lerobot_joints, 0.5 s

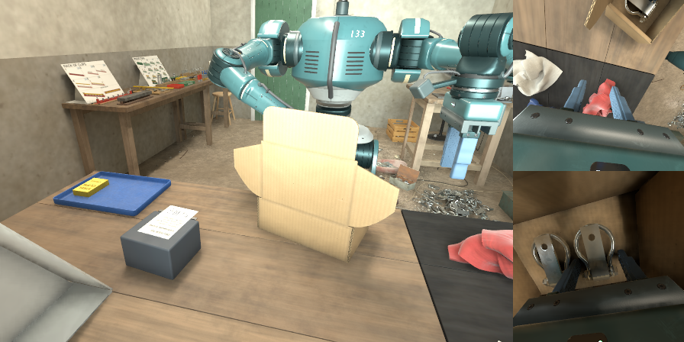R joints 85 7 -117 84 80 -62 96, 451 2 16, 11 -1 -99, -24 -97 -1, 68. L joints 87 44 -77 80 85 -100 -49, 542 276 236, 1 1 -100, -99 -11 -1, 44. Torso joints 410. Base. Camera 1124 121 442, -86 -32 -40, -35 94 1
{"right_j1.pos": 84.5, "right_j2.pos": 7.2, "right_j3.pos": -117.2, "right_j4.pos": 84.0, "right_j5.pos": 80.0, "right_j6.pos": -61.5, "right_j7.pos": 96.1, "right_grip.pos": 62, "left_j1.pos": 86.6, "left_j2.pos": 43.7, "left_j3.pos": -77.3, "left_j4.pos": 79.7, "left_j5.pos": 85.0, "left_j6.pos": -99.5, "left_j7.pos": -48.5, "left_grip.pos": 40, "t1.pos": 409.8, "forward.pos": 0.0, "left.pos": 0.0, "turn_left.pos": 0.0}

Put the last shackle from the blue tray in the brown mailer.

{"right_j1.pos": 91.5, "right_j2.pos": 10.7, "right_j3.pos": -112.2, "right_j4.pos": 91.0, "right_j5.pos": 84.4, "right_j6.pos": -67.9, "right_j7.pos": 96.2, "right_grip.pos": 62, "left_j1.pos": 86.6, "left_j2.pos": 43.6, "left_j3.pos": -77.3, "left_j4.pos": 79.6, "left_j5.pos": 85.0, "left_j6.pos": -99.5, "left_j7.pos": -48.5, "left_grip.pos": 40, "t1.pos": 409.9, "forward.pos": 0.0, "left.pos": 0.0, "turn_left.pos": 0.0}
